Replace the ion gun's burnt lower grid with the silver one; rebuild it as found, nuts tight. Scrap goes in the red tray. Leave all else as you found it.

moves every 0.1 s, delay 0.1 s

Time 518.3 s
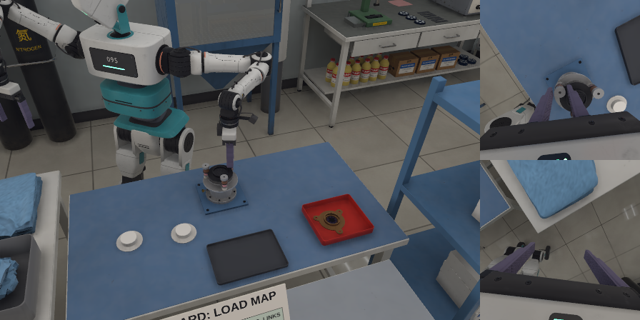C538 R282708572500600500406500535128e267616641 L492729537500600500519500402037e522662606

L500500500500445500500
L500500500500445500500e499503498
L500500500500445500500
L500500499500445500500
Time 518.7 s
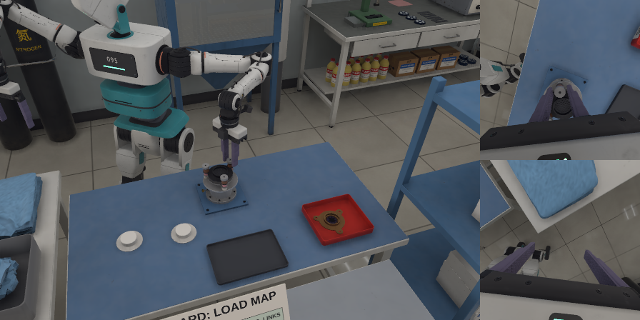C538 R282708571500600500406500535128e267616641 L492729537500600499586500449037e522662606

L500500500501445500500e500503498
L500500500500446500500
L500500500500446500500
L500500500500445500500e500501500
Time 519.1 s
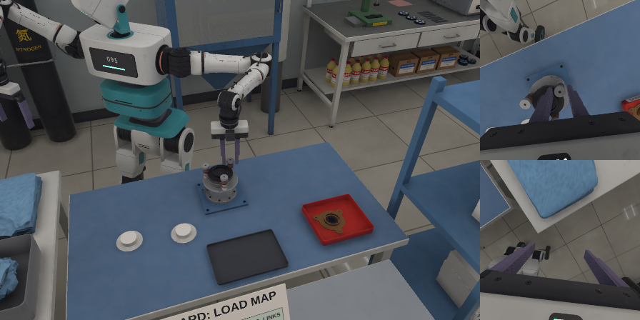C538 R282708572500600500406500535128e267616641 L492729537500600500596500529037e522662606

L500500500500445500500
L500500500500445500500
L500500500500445500500e500502500
L500500500500445500500
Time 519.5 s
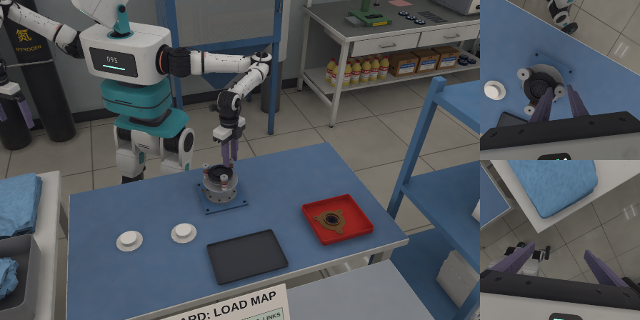C538 R282708572500600500406500535128e267616641 L492729537500600500542500591037e522663606

L500500500500446500500
L500500500500458500500e500501500
L500500500499480500500
hold
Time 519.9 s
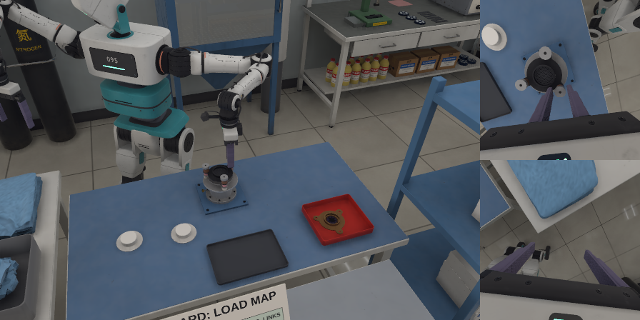C538 R282709572500600500406500535128e267616641 L492729537500600500484500599037e522663606

L500499500500500500500
hold
hold
L500500500500500500463
hold
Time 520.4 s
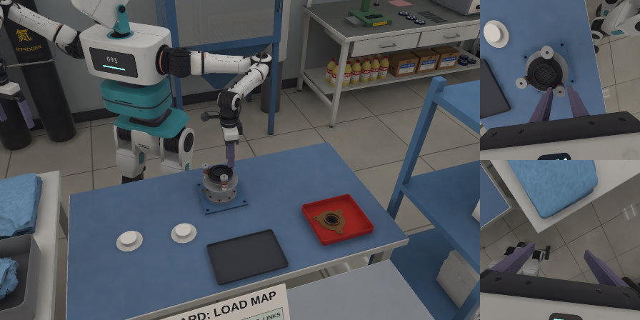C538 R282708572500600500406500535128e267616641 L492729537500600500484500599037e522663606

hold
hold
hold
hold
L500501499500513500500
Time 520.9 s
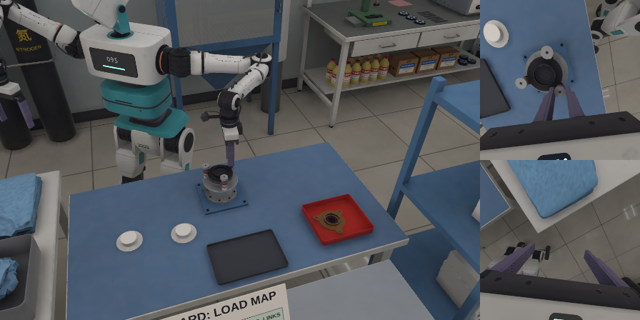C538 R282708572500600500406500535128e267616641 L492729537500600500484500599026e522663606

L500501499500535501500
L500501499500549501500e500502501
L500501500500554500500
L500501500500555500500
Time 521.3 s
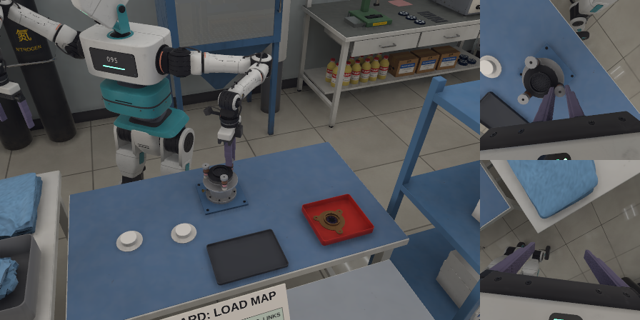C538 R282708572500600500406500535128e267616641 L492729537500600500548500588026e522663606

L500501500500555500500e500499500
L500501500500555500500
L500501500500555500500e500502501
L500501500500555500500
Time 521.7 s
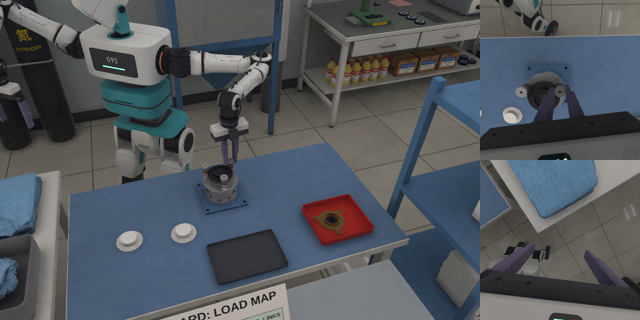C538 R282708572500600500406500535128e267616641 L492729537500600500597500523026e522663606

L500501500500555500500
L500501500500555500500e500501501
L500501500500554500500
L501501500500554500500
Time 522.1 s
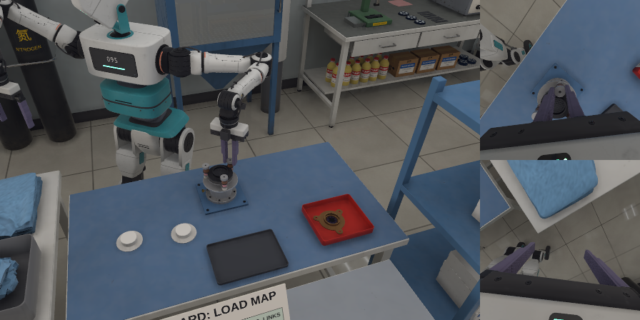C538 R282708572500600500406500535128e267616641 L492729537500600500583500444026e522663606

L501501500500555500500e500499501
L501501500500555500500
L501501500500555500500e500500501
L501501500500555500500
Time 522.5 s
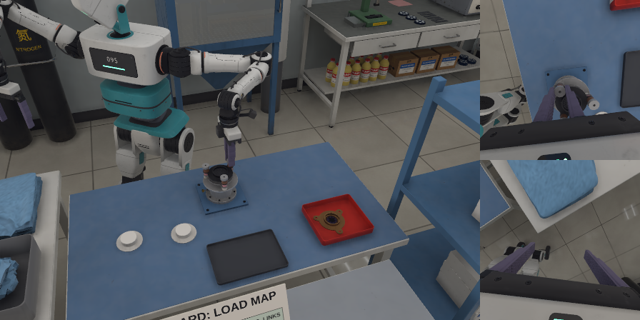C538 R282709572500600500406500535128e267616641 L492729537500600500513500401026e522662606

L501501500500555500500e500500501
L501501499500554500500
L501501499500554500500e500501500
L501501499500555500500
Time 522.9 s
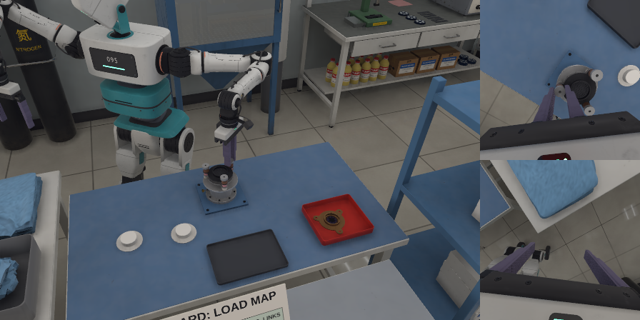C538 R282708572500600500406500535128e267616641 L492729537500600500436500424026e522662606

L501501499500555500500
L501501499500555500500e500500500
L501501499500555500500
L500501499500542500500
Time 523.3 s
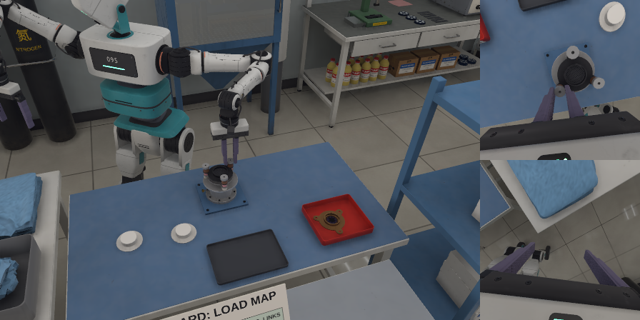C538 R282708572500600500406500535128e267616641 L492729537500600500400500497026e522661606

L500501499500520500500
hold
hold
L500501499500500500510
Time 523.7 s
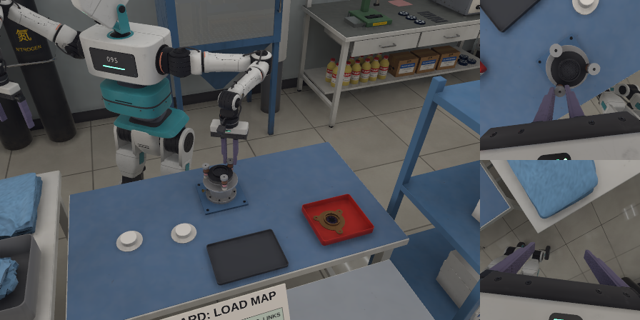C538 R282708572500600500406500535128e267616641 L492729537500600500401500515026e522661606

hold
hold
hold
hold
hold
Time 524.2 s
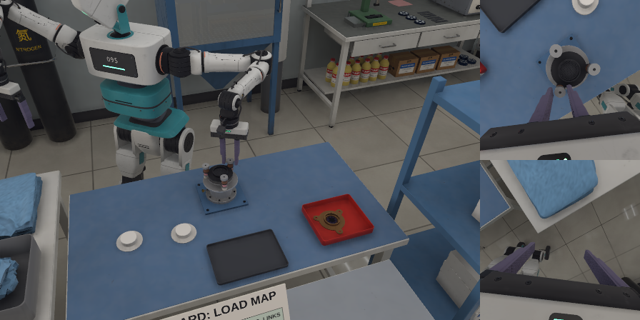C538 R282708571500600500406500535128e267616641 L492729537500600500401500515036e522661606

L500500500500496500500e500505501
L500500500500476500500
L500500500500456500500
L500500500500447500500e500501501
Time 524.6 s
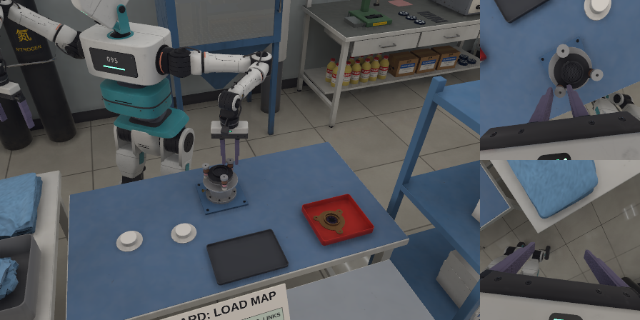C538 R282708572500600500406500535128e267616641 L492729537500600500402500480036e522661606

L500500500500445500500
L500500500500445500500
L500500500500445500500e500501501
L500500500500445500500
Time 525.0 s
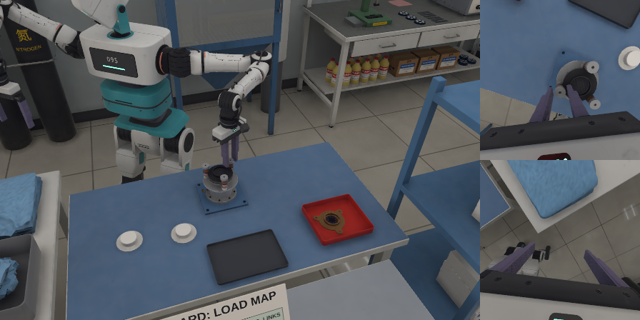C538 R282708572500600500406500535128e267616641 L492729537500600500449500414036e522662606

L500500500500446500500e499502498
L500500500500446500500
L500500500500445500500
L500500500501445500500e500501498
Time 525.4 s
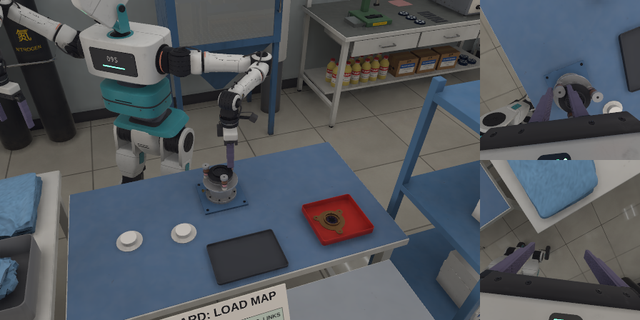C538 R282708571500600500406500535128e267615641 L492729537500600500530500404036e522662606

L500500500500445500500
L500500500500445500500e500503501
L500499500500445500500
L500500499500445500500
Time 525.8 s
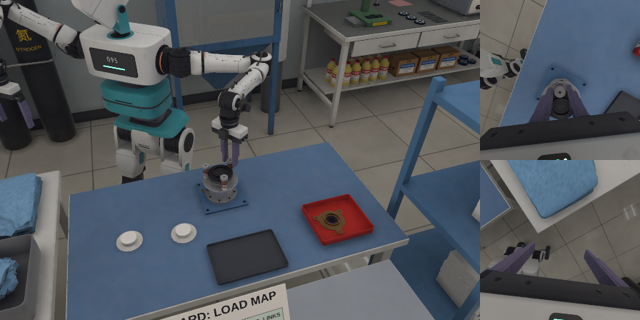C538 R282708572500600500406500535128e267616641 L492729537500600500591500458036e522662606

L500500500501446500500e500503499
L500500500500446500500
L500500500500445500500
L500500500500445500500e500502500
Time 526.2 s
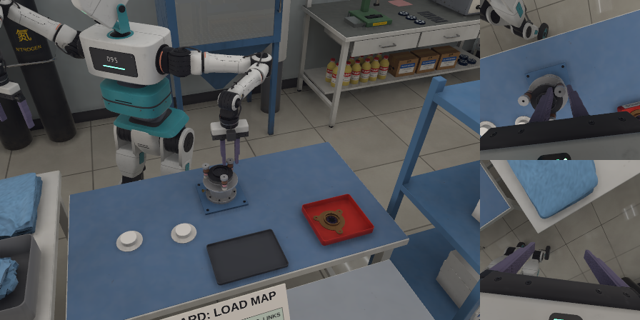C538 R282708571500600500406500535128e267616641 L492729537500600500592500539036e522662606

L500500500500445500500
L500500500500445500500
L500500500500449500500e500502500
L500500500500469500500
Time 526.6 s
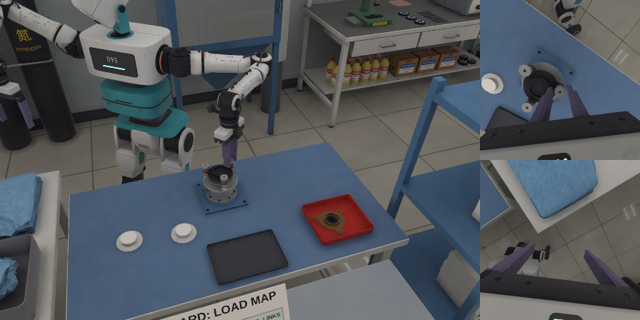C538 R282708572500600500406500535128e267616641 L492729537500600500534500594036e522663606

hold
L500500500500498501500
hold
hold
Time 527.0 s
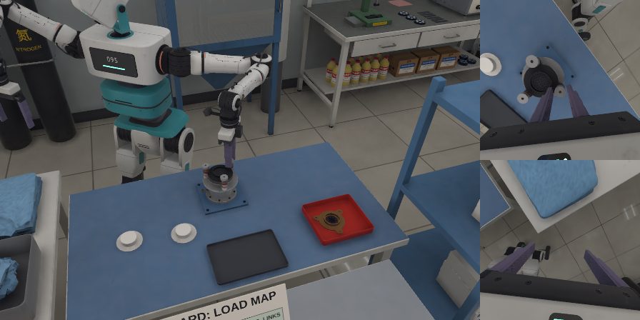C538 R282708572500600500406500535128e267616641 L492729537500600500525500597036e522664606

L500500500500501500464
hold
hold
hold
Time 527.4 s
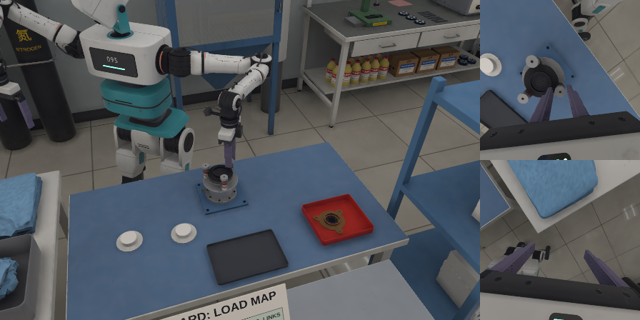C538 R282708572500600500406500535128e267616641 L492729537500600500526500597036e522664606

hold
hold
L500500500500504500500
L500500500500523500500
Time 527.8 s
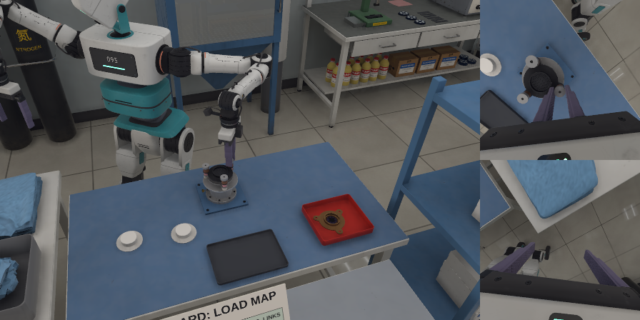C538 R282708572500600500406500535128e267616641 L492729537500600500528500596026e522664606

L500500500499544500500
L500500500499553500500e499500499
L500500500500554500500
L500500500500554500500
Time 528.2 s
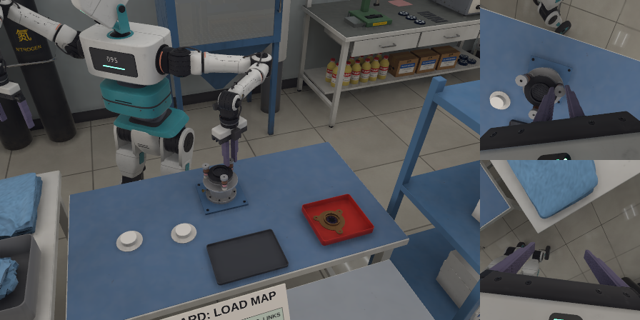C538 R282708571500600500406500535128e267616641 L492729537500600500585500552026e522663606

L500500500500555500500e500500500
L500500500500555500500
L500500500500555500500e500500500
L500500500500555500500
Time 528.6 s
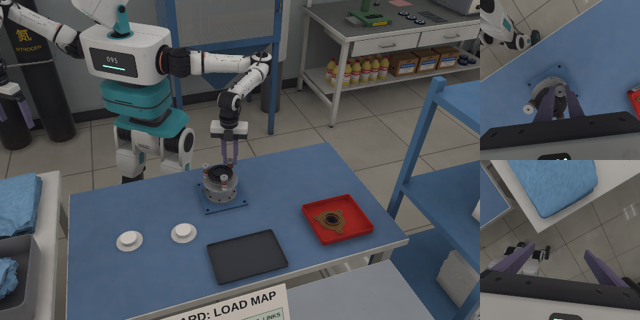C538 R282709572500600500406500535128e267616641 L492729537500600500596500472026e522662606

L500500500500555500500e500501501
L501500500500555500500
L501500500500555500500e500501501
L501501500500554500500
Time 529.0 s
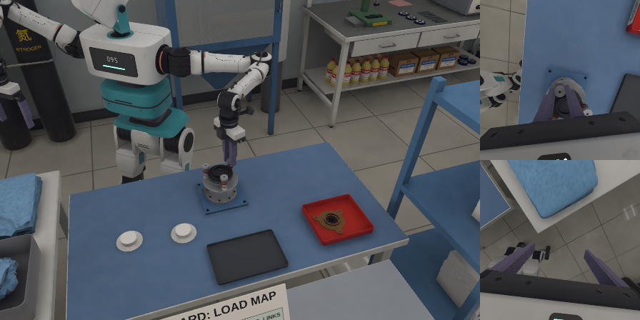C538 R282709572500600500406500535128e267616641 L492729537500600500543500410026e522662606

L501501500500554500500
L501501500500555500500e500500501
L501501500500555500500
L501501499500555500500
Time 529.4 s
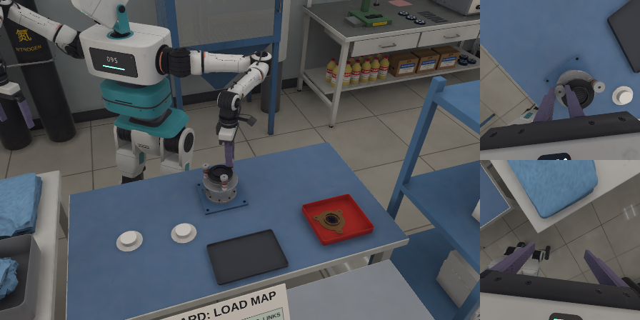C538 R282709572500600500406500535128e267616641 L492729537500600500462500407026e522662606

L501501499500555500500e500499500
L501501499500555500500
L501501499500554500500e500500500
L501501499500554500500
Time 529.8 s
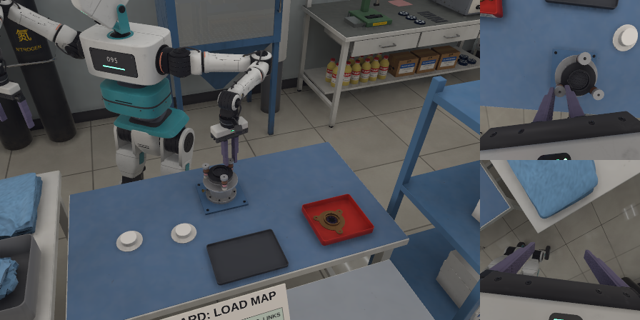C538 R282709572500600500406500535128e267616641 L492729537500600500406500466026e522661606

L501501499500551500500e499502498
L500501499500532500500
L500501499500511500500
hold
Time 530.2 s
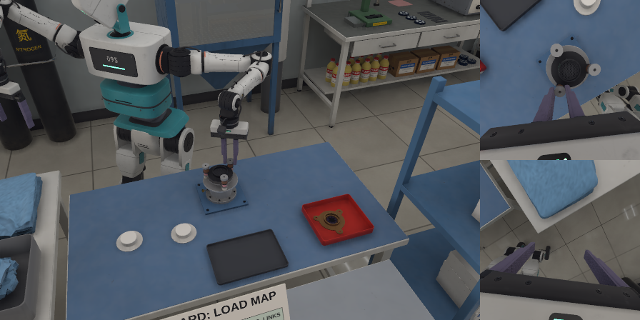C538 R282708572500600500406500535128e267616641 L492729537500600500401500515026e522662606

hold
L500501499500500500510
hold
hold
hold
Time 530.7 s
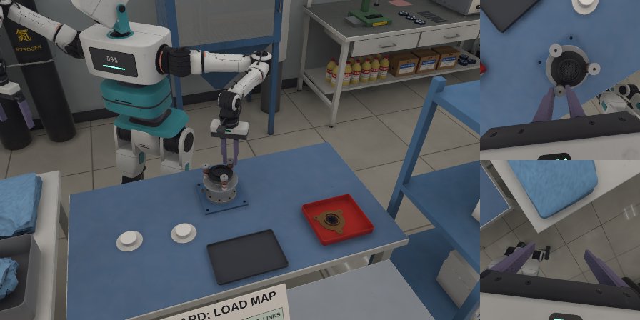C538 R282708572500600500406500535128e267616641 L492729537500600500401500515036e522662606

L500500500500495500500
L500500500500476500500
L500500500500456500500
L500500500500447500500e500503501
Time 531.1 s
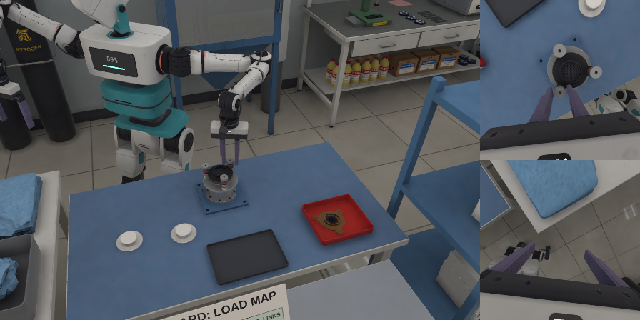C538 R282708572500600500406500535128e267616641 L492730537500600500401500490036e522661606

L500499500500446500500
L500499500500445500500
L500500500500445500500e500500500
L500500500500445500500
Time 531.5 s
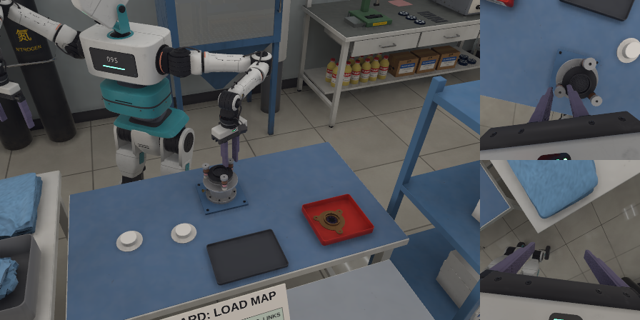C538 R282708572500600500406500535128e267616641 L492729537500600500440500420036e522662606

L500500500500445500500e500501500
L500500500500446500500
L500500500500446500500e499503498
L500500500500445500500
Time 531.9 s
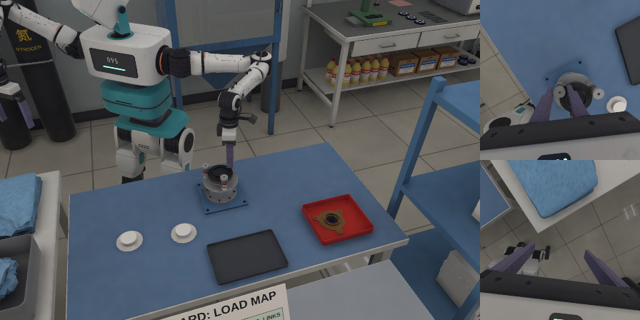C538 R282708572500600500406500535128e267616641 L492729537500600500519500402036e522662606

L500500500500445500500
L500500501500445500500e500501500
L500500500500445500500
L500500500500445500500e500502500
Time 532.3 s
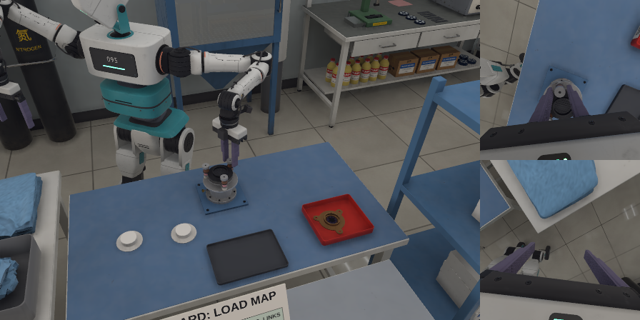C538 R282709572500600500406500535128e267616641 L492729537500600500586499449036e522662606

L500500500500446501500
L500500500500446501500e500501501
L500500500500445500500
L500500499500445500500e500502500
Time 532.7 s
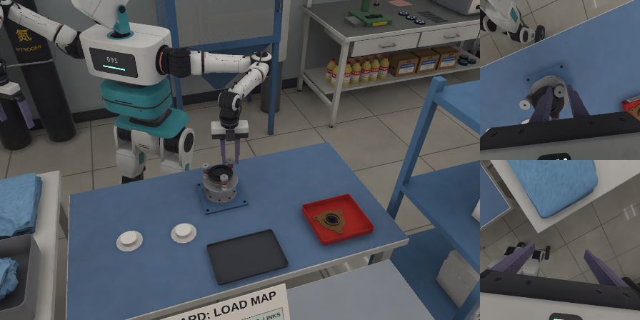C538 R282709572500600500406500535128e267616641 L492729537500600500596500529036e522662606

L500500500500445500500
L500500500500445500500e500502500
L500500500500449500500
L500500500500469500500
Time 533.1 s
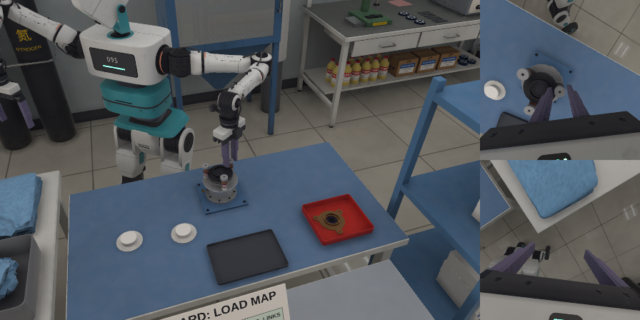C538 R282709572500600500406500535128e267616641 L492729537500600500543500590036e522663606

L500500500500489500500
hold
hold
L500500500500501500463
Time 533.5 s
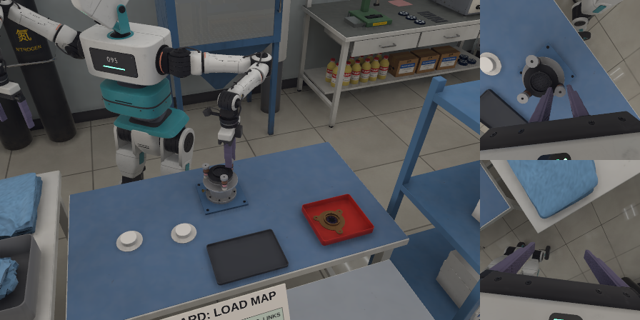C538 R282708572500600500406500535128e267616641 L492729537500600500525500597036e522663606

hold
hold
hold
hold
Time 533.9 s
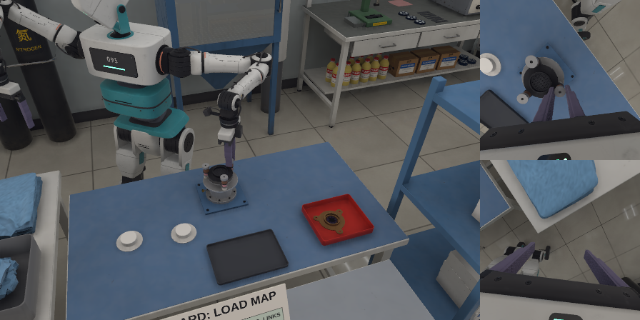C538 R282708572500600500406500535128e267616641 L492729537500600500525500597027e522663606

hold
L500500500500504500500
L500500500500523500500e500502501
L500500500500544500500
L500500500500553500500e500501501
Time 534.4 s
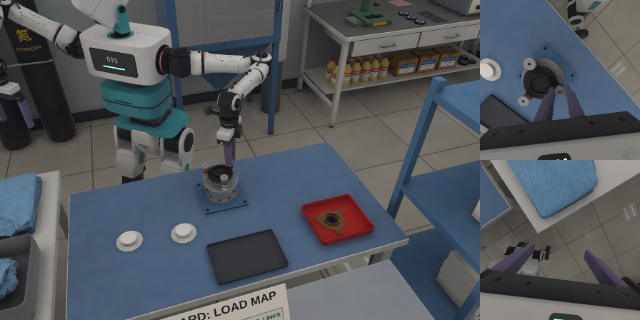C538 R282708572500600500406500535128e267616641 L492729537500600500548500588027e522663606

L500500500500554500500
L500500500500555500500
L500500500500555500500e500499500
L500500500500555500500
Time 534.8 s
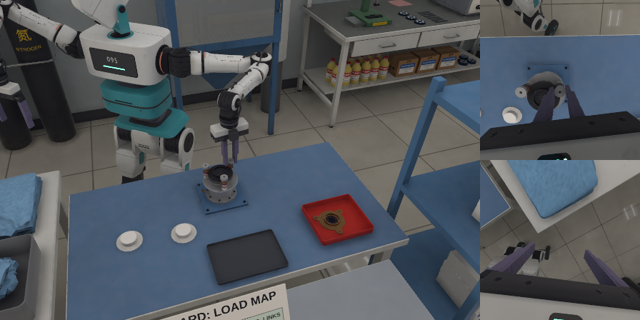C538 R282709572500600500406500535128e267616641 L492729537500600500597500523027e522662606

L500500500501555500500e500500498
L500500500501555500500
L500500500500554500500e500501501
L500500500500554500500
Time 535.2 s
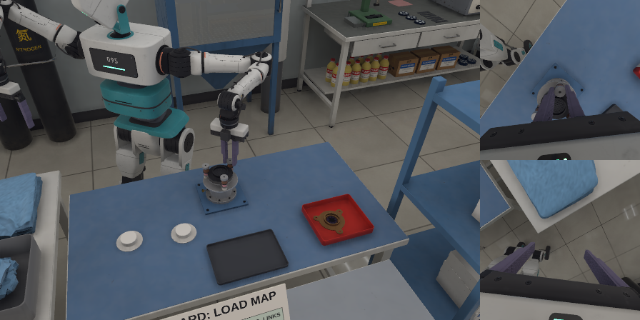C538 R282708572500600500406500535128e267616641 L492729537500600500582500443027e522662606

L501500500500555500500
L501500500500555500500e500500501
L501500500500555500500
L501500500500555500500e500502501
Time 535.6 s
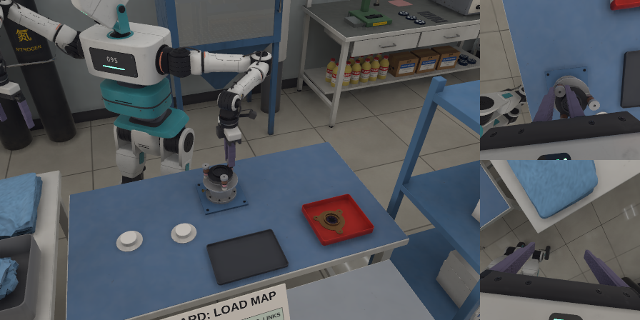C538 R282709572500600500406500535128e267616641 L492729537500600500513500401027e522662606

L501500499500555500500
L501501499500555500500
L501501499500555500500e500498499
L501501499500554500500
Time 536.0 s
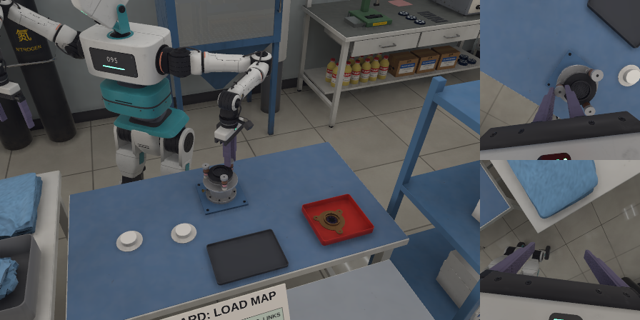C538 R282709572500600500406500535128e267616641 L492729537500600500435500424027e522661606

L501501499500554500500e500500500
L501501499500555500500
L500501499500552500500e500502500
L500501501500533500500
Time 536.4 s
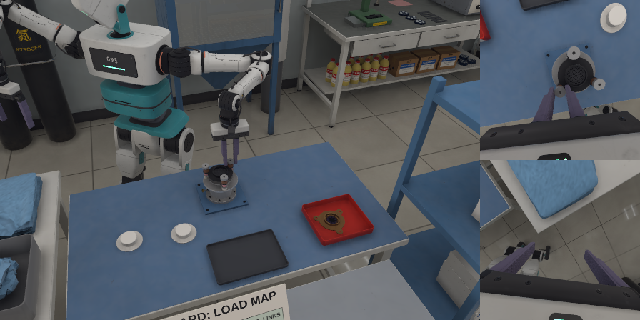C538 R282708571500600500406500535128e267616641 L492729536500600500400500495027e522661606

L500500500500512500500
hold
hold
L500500500500501500511
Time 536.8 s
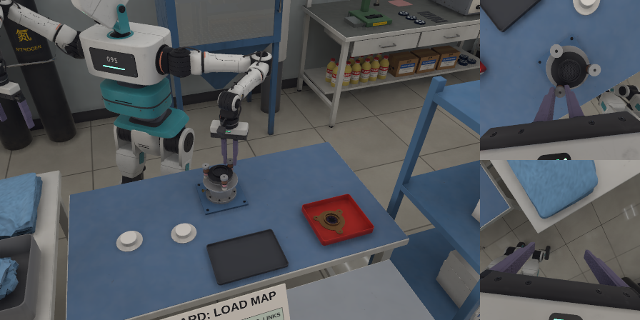C538 R282708572500600500406500535128e267616641 L492730537500600500401500514025e522662606

hold
hold
hold
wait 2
L500500500500496500500
